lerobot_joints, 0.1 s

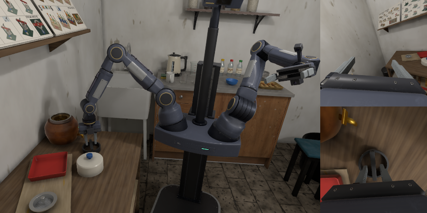R joints 67 31 7 102 -25 32 -81, 248 -564 53, 0 0 -100, -62 78 0, 36. L joints 9 -37 -19 118 56 61 67, 321 282 567, 83 -55 -7, -53 -74 -41, 110. Torso joints 574. Base. Camera 1146 65 756, -88 -24 -41, -28 96 6
{"right_j1.pos": 67.3, "right_j2.pos": 31.0, "right_j3.pos": 6.8, "right_j4.pos": 101.8, "right_j5.pos": -25.1, "right_j6.pos": 32.0, "right_j7.pos": -80.8, "right_grip.pos": 33, "left_j1.pos": 9.1, "left_j2.pos": -37.4, "left_j3.pos": -19.2, "left_j4.pos": 117.7, "left_j5.pos": 56.5, "left_j6.pos": 60.8, "left_j7.pos": 66.6, "left_grip.pos": 100, "t1.pos": 574.1, "forward.pos": 0.0, "left.pos": 0.0, "turn_left.pos": 0.0}

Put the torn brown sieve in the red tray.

{"right_j1.pos": 66.8, "right_j2.pos": 24.7, "right_j3.pos": 7.8, "right_j4.pos": 103.2, "right_j5.pos": -24.4, "right_j6.pos": 36.2, "right_j7.pos": -82.0, "right_grip.pos": 33, "left_j1.pos": 9.1, "left_j2.pos": -37.4, "left_j3.pos": -19.2, "left_j4.pos": 117.7, "left_j5.pos": 56.5, "left_j6.pos": 60.8, "left_j7.pos": 66.6, "left_grip.pos": 100, "t1.pos": 574.2, "forward.pos": 0.0, "left.pos": 0.0, "turn_left.pos": 0.0}
